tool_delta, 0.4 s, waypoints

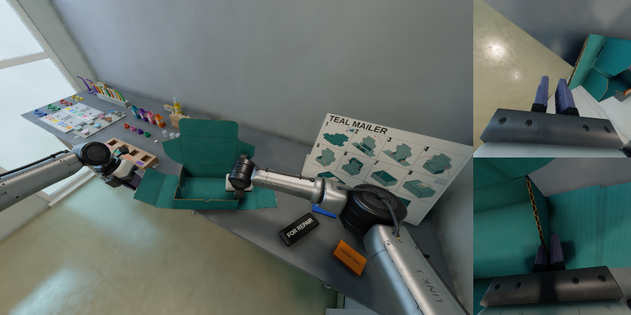R 2 561 347, -9 96 26, 100 9 3, 2. L -373 504 333, 37 93 0, 93 -37 3, 16. Head 0 47. Camera 1352, 0 73 68, 100 0 0

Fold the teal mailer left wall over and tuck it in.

R498499504492500498498 L500553490501500500501 E501500
